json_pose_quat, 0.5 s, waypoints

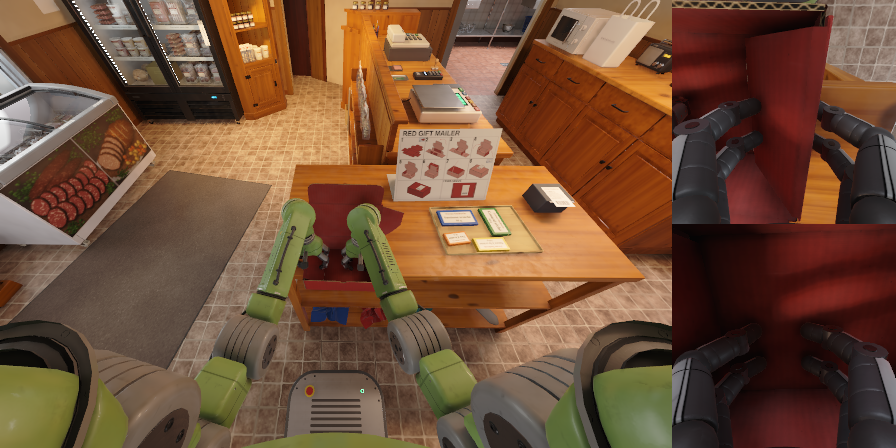R 495 -78 876, 0 -1 -100, 3 100 -1, 35, tips 19 -28 146, 18 23 145, -18 25 145, -18 -26 145. L 485 80 907, 0 -8 -100, 3 100 -8, 43, tips 18 30 146, 18 -29 146, -18 -29 146, -18 29 146. Base. Head 0 52. Camera 105 1 1600, 62 0 -78, 0 -100 0
{"right": {"position": [0.495, -0.078, 0.876], "rotation": [0.002, 0.017, 1.000, -0.004], "gripper": 0.035, "thumb": [0.019, -0.028, 0.146], "index": [0.018, 0.023, 0.145], "middle": [-0.018, 0.025, 0.145], "ring": [-0.018, -0.026, 0.145]}, "left": {"position": [0.485, 0.080, 0.907], "rotation": [0.001, -0.013, -0.999, 0.038], "gripper": 0.043, "thumb": [0.018, 0.030, 0.146], "index": [0.018, -0.029, 0.146], "middle": [-0.018, -0.029, 0.146], "ring": [-0.018, 0.029, 0.146]}, "base": [0.000, 0.000, 0.000], "head": [0.000, 0.902]}

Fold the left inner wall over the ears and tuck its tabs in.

{"right": {"position": [0.493, -0.078, 0.867], "rotation": [-0.002, 0.017, 1.000, -0.002], "gripper": 0.043, "thumb": [0.019, -0.030, 0.147], "index": [0.018, 0.029, 0.147], "middle": [-0.018, 0.029, 0.147], "ring": [-0.018, -0.029, 0.146]}, "left": {"position": [0.486, 0.085, 0.887], "rotation": [0.002, -0.012, -1.000, -0.003], "gripper": 0.022, "thumb": [0.018, 0.019, 0.144], "index": [0.018, -0.017, 0.144], "middle": [-0.018, -0.016, 0.144], "ring": [-0.018, 0.015, 0.143]}}
